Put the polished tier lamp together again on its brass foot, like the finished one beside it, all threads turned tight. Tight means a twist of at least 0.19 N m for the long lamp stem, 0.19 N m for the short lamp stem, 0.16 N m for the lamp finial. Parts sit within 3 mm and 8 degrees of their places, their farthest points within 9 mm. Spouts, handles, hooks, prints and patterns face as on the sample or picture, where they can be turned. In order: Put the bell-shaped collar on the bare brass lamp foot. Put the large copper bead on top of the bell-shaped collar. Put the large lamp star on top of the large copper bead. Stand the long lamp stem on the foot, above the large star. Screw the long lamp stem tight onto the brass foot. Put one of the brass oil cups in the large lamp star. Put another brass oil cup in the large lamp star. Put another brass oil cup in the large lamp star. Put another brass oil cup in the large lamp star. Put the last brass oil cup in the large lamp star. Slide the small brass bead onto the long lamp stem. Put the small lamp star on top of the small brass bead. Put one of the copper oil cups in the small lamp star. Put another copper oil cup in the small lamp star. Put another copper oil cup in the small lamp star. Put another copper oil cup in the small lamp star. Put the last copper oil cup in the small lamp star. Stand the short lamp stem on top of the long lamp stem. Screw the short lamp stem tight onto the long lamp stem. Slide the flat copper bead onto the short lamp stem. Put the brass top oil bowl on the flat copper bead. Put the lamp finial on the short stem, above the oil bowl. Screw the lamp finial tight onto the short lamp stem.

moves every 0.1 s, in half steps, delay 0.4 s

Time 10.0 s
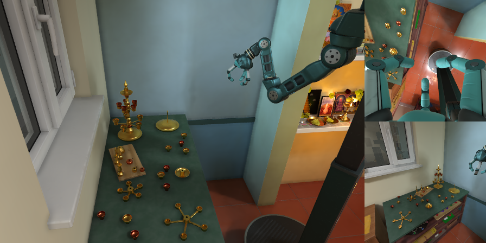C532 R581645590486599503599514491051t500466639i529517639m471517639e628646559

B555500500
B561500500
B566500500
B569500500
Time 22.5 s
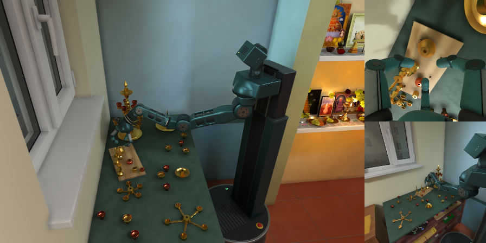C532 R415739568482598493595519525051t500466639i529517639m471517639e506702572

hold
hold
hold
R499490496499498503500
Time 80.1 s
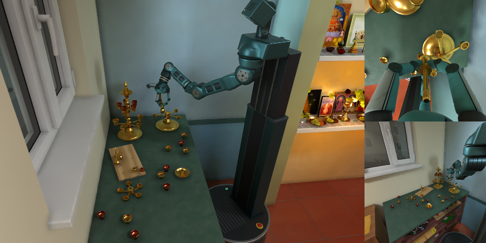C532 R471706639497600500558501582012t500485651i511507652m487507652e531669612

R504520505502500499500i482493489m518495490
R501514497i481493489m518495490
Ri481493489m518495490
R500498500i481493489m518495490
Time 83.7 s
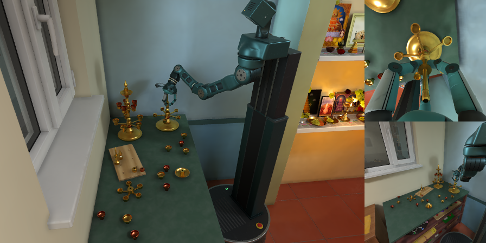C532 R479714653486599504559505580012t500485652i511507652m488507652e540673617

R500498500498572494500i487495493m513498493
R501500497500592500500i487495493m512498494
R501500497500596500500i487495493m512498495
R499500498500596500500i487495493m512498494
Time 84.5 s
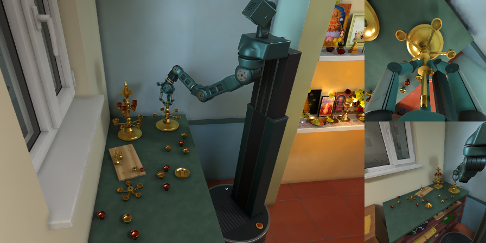C532 R479714654500600499597500524012t500484651i511506652m488507651e539675614

Rt500499500i501500500m499500500
R498502501500500500500
R500504500t500498500i501501500m499501500
R500514500t500497500i502501500m498501500
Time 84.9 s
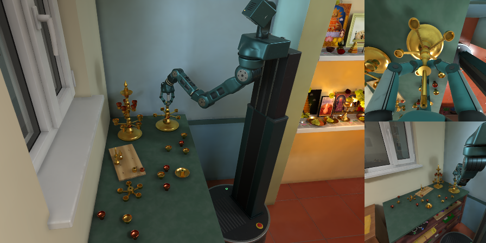C532 R479714653500600499591500459012t500484652i511507652m488507652e541682607

R500524500499494498500t500498500i501501500m499500500
R499522498499460498500t500495500i507504500m494503500
R500510500500420500500t500496501i508505500m494504500
R501504502500396500500t500496501i508505500m493504500
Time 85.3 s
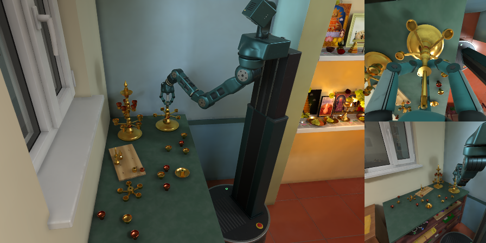C532 R479715653499600500590501456016t500482651i513507652m486508652e541683606

R501500502500390500500i504502500m497502500
R500498500499390503500i501500500
R500498500499392503500t500502500m501499500
R498498501500396500500t500505500i494496500m506497500
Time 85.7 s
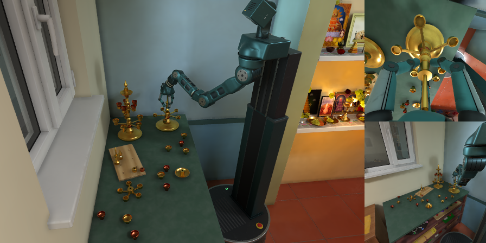C532 R479718653501600500600499492029t500478652i520511652m480511652e541682608

R498498501500402500500t500505500i491495501m509495501
R497498499498432501500t500505500i495497500m503498500
Rt500500499i496497500m504498500
R502500499500522500500t500503499i497498498m504498498
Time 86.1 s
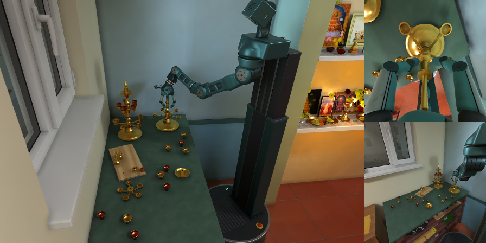C532 R479718653500600500576500565032t500477652i522513652m479512652e538672616

R502502499502564499500t500506497i493496496m508495496
R502502499500592500500i493496496
R502500499500604500500t500507497i492496496m508495496
R502500499500608500500t500508497i491495496m509495495
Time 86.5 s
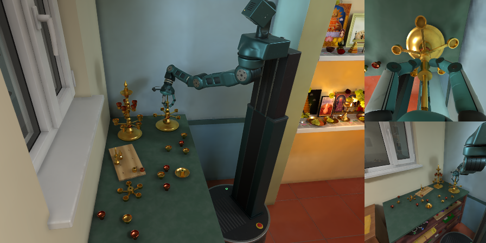C532 R479718653500600500546500589022t500480653i516509653m483510653e532658622

R502500499500610500500t500509496i490495495m510494494
R502500499500608500500t500505498i495497497m506497497
R502500499502608499500t500501500i499500500m501500500
R500500500502588499500t500499500i501501500m499500500
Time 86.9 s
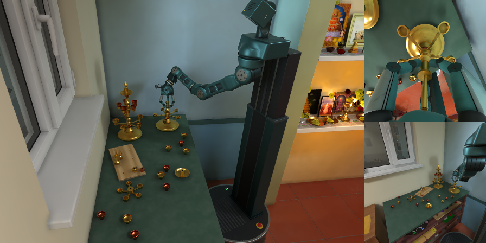C532 R479718653500600500591500541019t500481652i515509652m485509652e539673616

Rt500498500i502501500m499501500
R500502500500490500500t500497500i502501500m498501500
R500502500500438500500t500497500i503501500m498501500
R500500500500404500500t500497500i503502500m497502500
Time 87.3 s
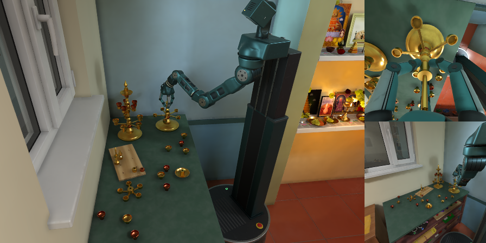C532 R479718653500600500594500466021t500481652i516509652m484509652e541682607

R500498500500392500500
R500500500498392501500i502501500
R500500500498390501500
R498498501498394501500t500505500i496498500m504498500
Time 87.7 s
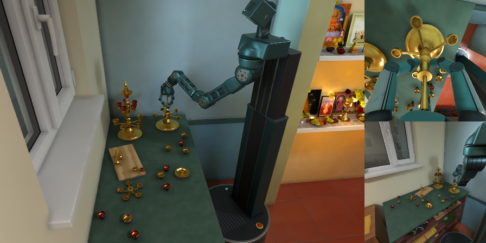C532 R479718653500600500599500483026t500478652i518510652m482511652e542683607

R498498501500400500500
R498498501501412502500t500505500m504498500
R500500500500450500500t500500499i496498500m504497500
R502500499500496500500t500502499i498499499m502499499
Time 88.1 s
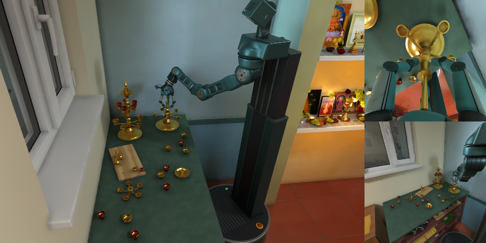C532 R479718653501600500582500558030t500476652i520512652m480512652e539673615

R502500499500544500500t500505498i494497497m506496497
R502500499500580500500t500507498i493496496m508496496
R502500499500600500500
R502500499500608500500t500507497i493496496m508496496
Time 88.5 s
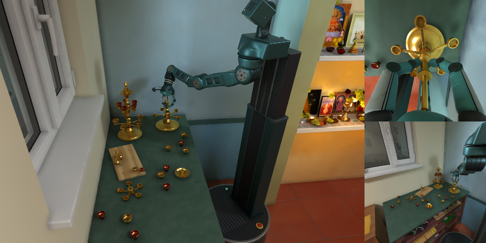C532 R479718653501600500545500589022t500480652i516509653m483510653e532659622

R502500499500610500500i492495496m509495496
R502500499500608500500i493496496m507496496
R500500500500608500500t500502499i497499499m503498499
R500500500500604500500t500499500i501500500m499500500
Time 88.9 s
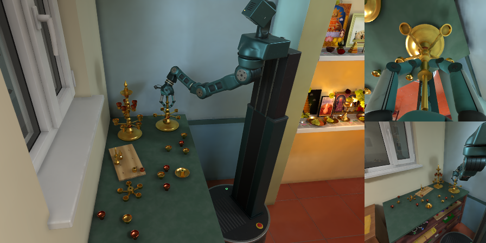C532 R479718653501600500587500550020t500481652i515509652m484509652e538671617

R500500500503568501500t500498500i501501500m499501500
R500500500502524499500t500498500i502501500m498501500
R500500500500500500500t500497500i502501500m498501500
Rt500497500i503502500m497502500
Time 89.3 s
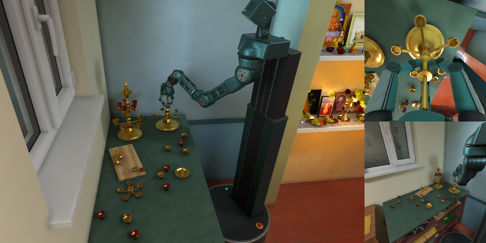C532 R479718653500600499597500474020t500481652i515509652m484509652e541682608

Rm498501500
Ri502501500m498501500
Ri502501501
hold
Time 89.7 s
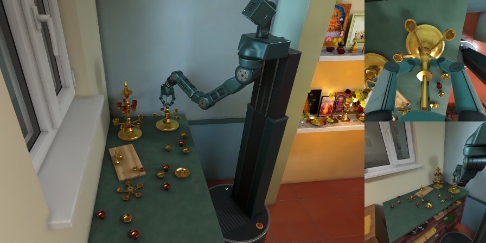C532 R479718653499600500590500456025t500478652i517510652m482511653e541683605

hold
hold
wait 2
R499500498499456498500
R500500500499412498500
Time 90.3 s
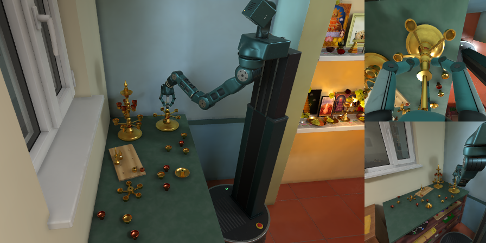C532 R479718653500600500590500457031t500476652i520512653m480512653e541684605

R501500502500392500500
R501500502499392503500
R500498500499392503500
R498498501501392502500t500502500i497498500m503499500
R498500501500398500500t500504500i495497500m504497500
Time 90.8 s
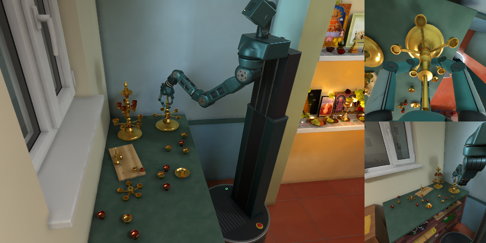C532 R479718653501600500600499495031t500476652i520512653m480512653e541681608

R498500501500406500500t500504500
R500498500498434501500t500504500i495497500m505497500
Rt500501500i499499499m501499499
R502500499500522500500t500503498i495497497m505497497
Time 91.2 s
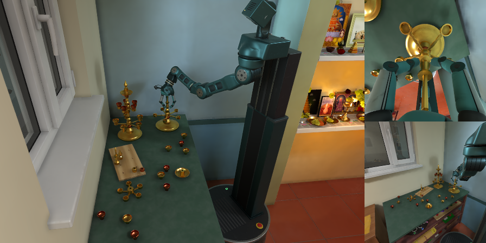C532 R479718653500600500575500567028t500477652i519511653m480511653e538671617

R502500499502566499500t500506497i491495495m509495495
R502500499500592500500t500508496i489494494m511494494
R500500500500604500500m510494495
R500500500500608500500
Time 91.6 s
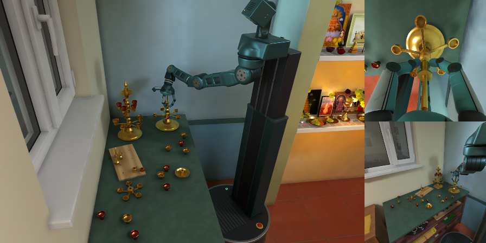C532 R479718653500600500546500589022t500480653i516509653m483510653e532658622

R501500497500608500500
R500500500500608500500t500504499i495497498m505497498
R500500500500610500500t500501500i499500500m501500500
R500498500502588499500t500499500i501500500m499500500
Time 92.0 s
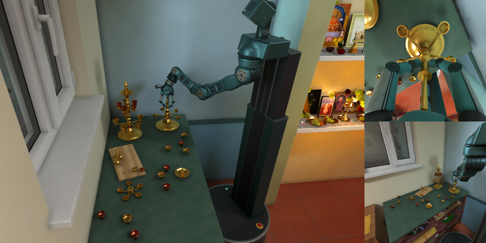C532 R479718653501600500591500541019t500481652i515509652m485509652e539673616

R500500500502544499500t500498500i501501500m499501500
R500502500500490500500t500498499i502501499m498501499
R502502499500438500500t500497500
R502500499500404500500t500499500i502501500
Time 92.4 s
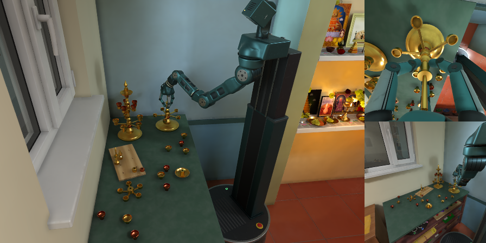C532 R479718653500600499594500465021t500480652i515509652m484509652e541682607

R500498500500392500500t500499500i503502500m498501500
R498500501498390501500i503502501m498501501
R498500501498390501500t500499501m498501501
R500498500499394503500t500503501i497498501m503499501
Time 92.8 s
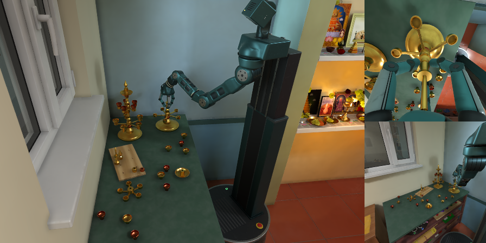C532 R479718653500600500598500483025t500478652i517510651m482510651e542683607

R500498500501400502500
R500498500500414500500t500505500m504498500
R499498498500450500500t500501500i495497500m505497500
R500500500500494500500t500503498i496498498m503498498
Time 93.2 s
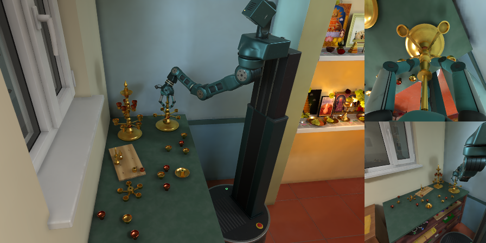C532 R479718653501600500581500558030t500477652i520512652m480511652e539673616

R500502500500544500500t500506497i492496496m507496496
R502502499500582500500
R502500499500602500500m507496496
R502500499500606500500t500507497i492496496m508495496
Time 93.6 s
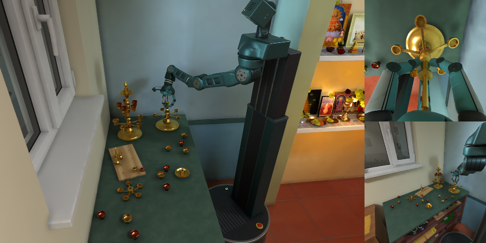C532 R479718653500600500545500589022t500480653i516510653m484509653e533659621

R500500500500608500500i491495495
R502500499500608500500i493496496m507496496
R502500499500610500500t500502499i497498499m503498499
R500500500500604500500t500499500i501500500m499500500
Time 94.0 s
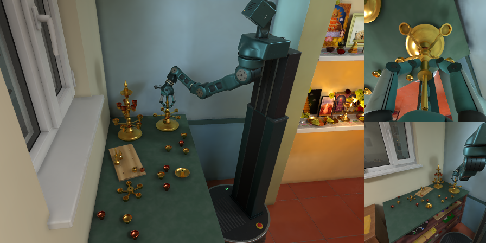C532 R479718653500600500587500550020t500481652i515509652m485509652e538671617

R500500500500566500500t500498500i502501500m499501500
R500500500502518499500t500498500i502501500m499501500
R501502502502462499500t500497500i502501500m498501500
R500502500500418500500i503501500m498501500
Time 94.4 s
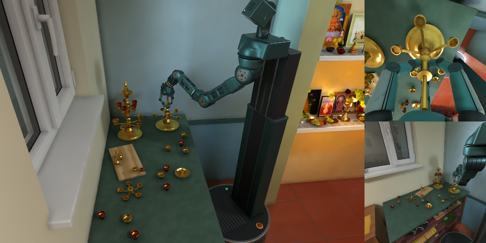C532 R479718653500600499597500474020t500481652i515509652m484509652e542682608

R500500500500396500500t500499500
R500498500500392500500i503502500m498501500
R500498500498390501500t500499500m498501500
R500498500498392501500t500501500i499499500m501499500
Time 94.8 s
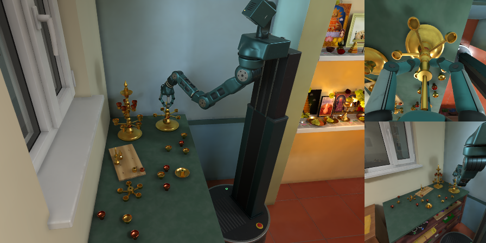C532 R479718653500600500597500474025t500478652i517510652m482510652e542683606

R498498501498396501500t500504500i496498500m503498500
R498500501500402500500
R500498500501430502500t500504500i496498500m504498500
Rt500499500i496498500m504498500
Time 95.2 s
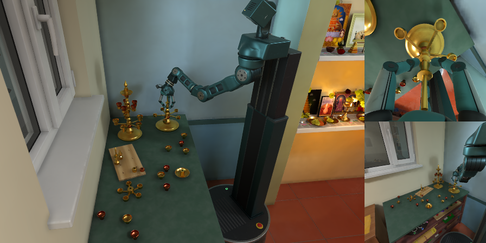C532 R479718653501600500587499549030t500477652i520512652m480511652e539675614

R502500499500522500500t500501500i499499500m501499500
R500502500499566498500t500504498i495497497m504497497
R500502500500592500500t500508497i491495495m509495495
R502502499500604500500t500509496i490494494m510494494
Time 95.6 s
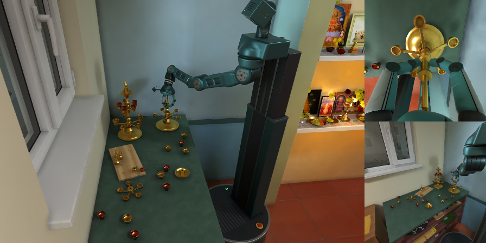C532 R479718653500600500545500589022t500480652i517510652m484509652e533660621

R502500499500608500500i491495495m509495495
R499500498500608500500t500508497
R500500500500610500500t500504499i495497498m505497498
R502500499500610500500t500501500i499500500m501500500
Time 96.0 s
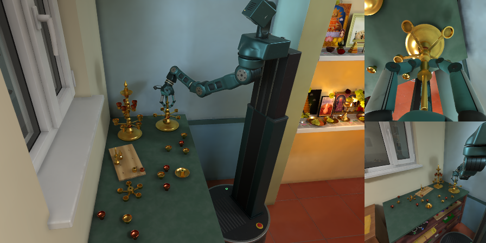C532 R479718654501600500581500558019t500481652i515509652m485509652e537669618

R500500500503588501500t500499500i501501500m499500500
Rt500498500i502501500m499501500
R501500502500510500500t500498500i502501500m498501500
R501502502t500497500i502501500
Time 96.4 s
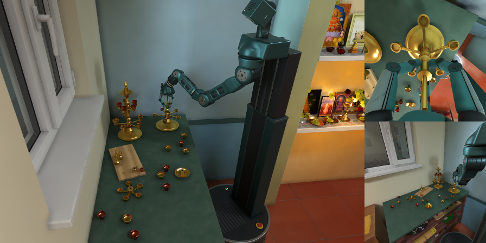C532 R479718653500600499599500483020t500481652i515509651m485509652e541681609

Rt500499500
R499500498m499501499
hold
R499500498500478500500
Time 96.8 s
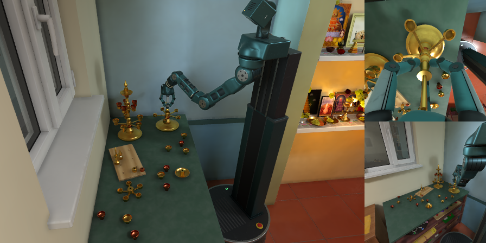C532 R479718654499600500590500456024t500478652i517510652m482510652e542684605

R499500498500438500500t500499500i502501500m499501500
R500500500500406500500m498501501
R501500502500394500500i502501500
R501500502500392500500t500499500
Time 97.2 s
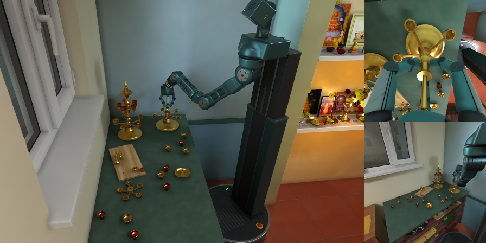C532 R479718653500600500590500457027t500478652i518510652m481511651e541684605

R500498500500390500500
R500498500498394501500t500505500i497498500m504498500
R498498501498402501500t500505500
R498500501500414500500
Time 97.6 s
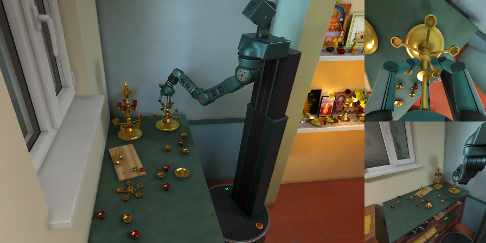C532 R479718653501600500598499522030t500477652i520511652m480512652e541679611

R500500500500448500500t500499500i497498500m504498500
R502500499500490500500t500499500i497498501m504498501
R503500501500540500500i499500500m499500500
R500500500500578500500t500504499i497498498m503498498
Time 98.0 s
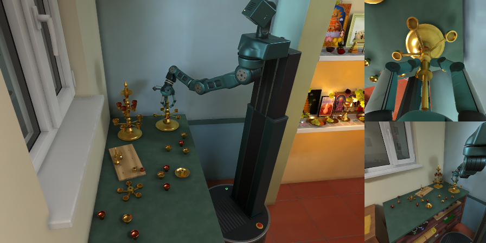C532 R479718653500600500557500582024t500480653i518510652m482510652e535666619

R502502499500600500500t500508497i493496496m507496495
R499502498500608500500t500510496i490494495m510494494
R499500498500608500500
R500500500501608502500t500508497i493496496m508495496
